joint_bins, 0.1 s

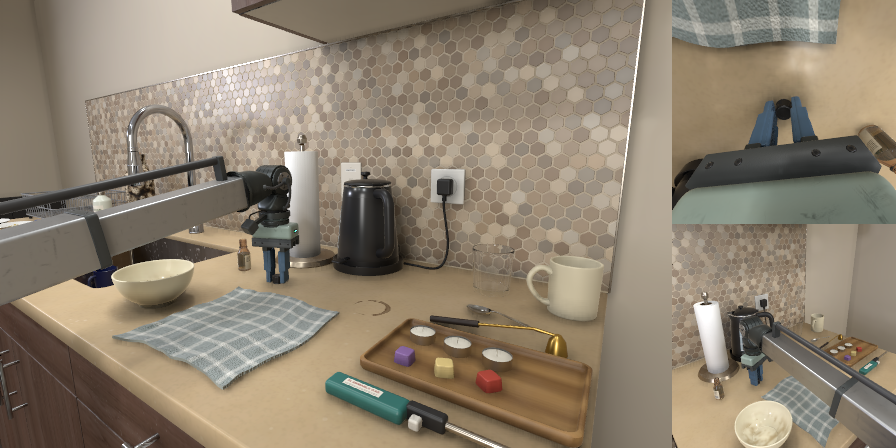R joints -45 99 198 247 0 -99 -20, 707 665 15, 0 0 -100, -91 41 0, 23. Camera 724 -178 291, 14 97 -19, 99 -14 -2

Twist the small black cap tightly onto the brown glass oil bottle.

128 130 129 129 128 126 118 0
